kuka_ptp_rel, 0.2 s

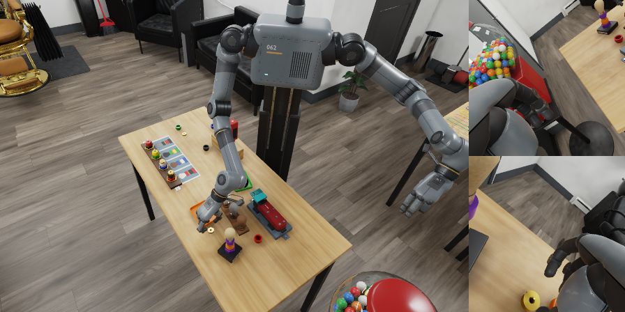R joints 14 12 -33 66 -20 -64 87, 573 -217 36, 0 1 -100, 73 -68 -1, 22, tips 17 20 108, 26 73 109, 6 44 75, -13 40 67. L joints 1 62 6 95 86 -69 -40, 518 471 283, 0 0 -100, -77 64 0, 58, tips 17 -10 124, 27 -84 125, 6 -85 125, -13 -40 66. Torso joints 836. Base. Camera 1205 -7 1064, -71 -13 -69, -19 98 1

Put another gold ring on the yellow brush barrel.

R: PTP_REL {A1 1.29, A2 0.00, A3 -1.56, A4 -2.85, A5 0.49, A6 0.47, A7 2.87}
R: GRIP(22.4)
L: PTP_REL {A1 0.12, A2 -0.04, A3 -0.04, A4 -0.30, A5 0.08, A6 -0.04, A7 -0.22}
L: GRIP(58.2)
